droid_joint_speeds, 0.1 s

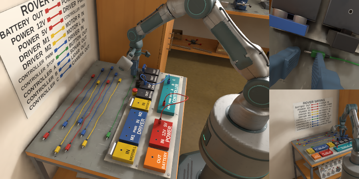R joints 23 48 85 1 47 -24, 609 -248 25, 0 1 -100, 0 100 1, 26. Torso joints 53. Base. Camera 391 710 726, 16 -75 -65, -97 -25 5

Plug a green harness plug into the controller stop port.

[-0.11, 0.02, -0.04, 0.00, 0.02, 0.11, 0.71, 0.000, 0.000, 0.000, 0.00]
